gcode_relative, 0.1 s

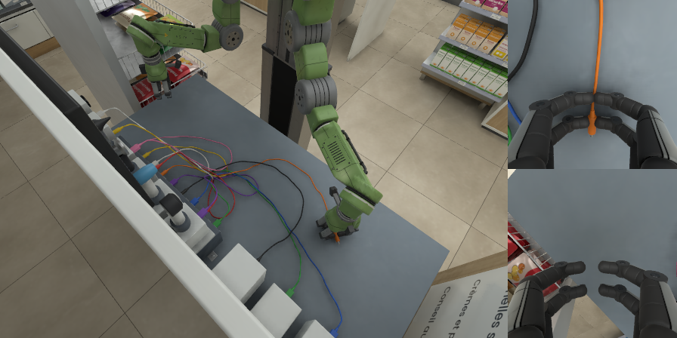R 350 -241 72, 0 0 -100, 50 86 0, 15, tips 19 -16 130, 18 16 130, -18 16 131, -18 -16 131. L 262 544 -2, 0 0 -100, -87 50 0, 0, tips 19 8 130, 18 -6 130, -18 -10 129, -18 10 129. Base. Camera 633 580 821, -35 -38 -85, -74 67 1

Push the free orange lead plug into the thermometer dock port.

T1 G91 G1 X0.0 Y0.0 Z0.0 A0.0 B0.0 C0.0 S15.3
T2 G91 G1 X-0.3 Y0.5 Z9.9
